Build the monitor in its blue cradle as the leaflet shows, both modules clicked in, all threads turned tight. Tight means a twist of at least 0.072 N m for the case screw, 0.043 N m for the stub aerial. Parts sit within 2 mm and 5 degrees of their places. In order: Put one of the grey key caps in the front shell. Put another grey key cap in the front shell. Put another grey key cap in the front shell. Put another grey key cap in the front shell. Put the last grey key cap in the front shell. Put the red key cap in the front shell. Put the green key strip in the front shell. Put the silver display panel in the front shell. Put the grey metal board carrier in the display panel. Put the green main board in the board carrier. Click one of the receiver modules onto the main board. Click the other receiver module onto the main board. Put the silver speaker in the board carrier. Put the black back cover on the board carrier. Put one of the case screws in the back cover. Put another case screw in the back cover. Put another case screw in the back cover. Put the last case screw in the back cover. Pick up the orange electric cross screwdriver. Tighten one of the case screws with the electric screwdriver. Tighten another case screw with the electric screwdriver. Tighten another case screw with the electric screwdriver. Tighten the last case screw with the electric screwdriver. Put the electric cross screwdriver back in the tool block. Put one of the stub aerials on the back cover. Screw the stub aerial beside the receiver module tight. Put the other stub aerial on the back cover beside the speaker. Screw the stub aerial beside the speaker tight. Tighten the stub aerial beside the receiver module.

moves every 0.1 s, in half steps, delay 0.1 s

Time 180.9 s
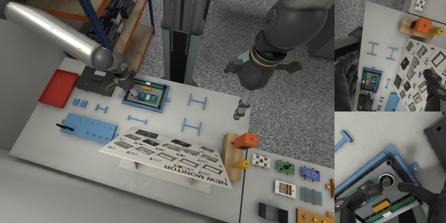C570 R444683348500600500442500581029t500476629i523602630m500523630r477603629e384573363 L545610306500600500488500401118t500569645i523433647m500433647r477433647e612512317

R421492538500548500500e441478573 L493578522500512500500t500490500i500510500m500510500r500510500
R411494543500554500500e439472584 L493586524498512500500t500492500i500510500m500510500r500510500
R412494545500554500500e445472590 L492588526498512500500t500493500i500510500m500510500r500510500
R410492545500556500500e450470597 L494590526500514500500t500494500i500511500m500511500r500511500e478566468
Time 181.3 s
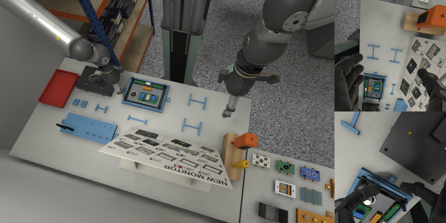C570 R427682356500600500473500596032t500474629i523602630m500524630r477603629e371567381 L543627310501600500480500402098t500560646i523444647m500444647r477444647e608521310

R412490545500556500500e459468598 L493590524500514502500t500493500i500511500m500511500r500511500e486584474
R414492544500554500500e466466594 L496590526498512502500t500493500i500504500m500504500r500504500e487584480
R417494541500552500500 L496590526498512502500t500492499i500504500m500504500r500504500
R434500533500542500500 L493586524498512502500t500491499i500504500m500504500r500504500
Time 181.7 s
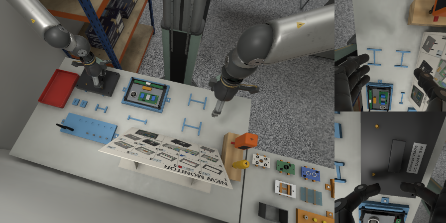C570 R408681365500600500515500599032t500474629i523602630m500524630r477603629e363560402 L542647315500600500471500404082t500553646i523453647m500453647r477453647e604538305

R450506526500530500500 L493586524500512500500t500500499i500502500m500502500r500502500e484576491
R474504512500514500500 L496570519500510500500t500490500i500508500m500508500r500508500
R495500503500504500500 L499552513498508502500t500499500i500502500m500502500r500502500
L502528508t500496500
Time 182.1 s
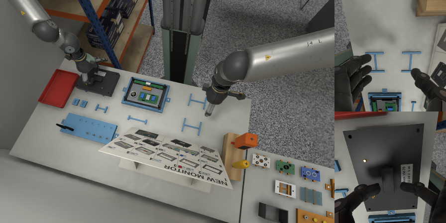C570 R401682369500600500529500596032t500474629i523602630m500524630r477603629e362558408 L540663319500600500463500407070t500546645i523459647m500459647r477459647e601551304

R502498502 Lt500494500i500502500m500502500r500502500
L500498502500500500500t500498500i500499500m500499500r500499500
hold
L500498502i500498500m500498500r500498500
